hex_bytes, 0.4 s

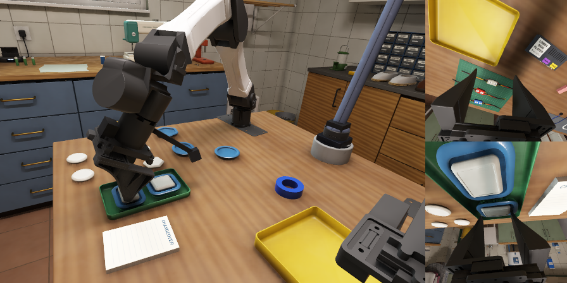R -149 295 393, -49 85 -20, 50 8 -86, 57. L 204 205 141, -1 100 5, 67 5 -74, 75. Camera 326, 2 44 90, 100 -6 0

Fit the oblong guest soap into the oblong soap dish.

7CF7DB7407F383F8103E5800800800800800800000
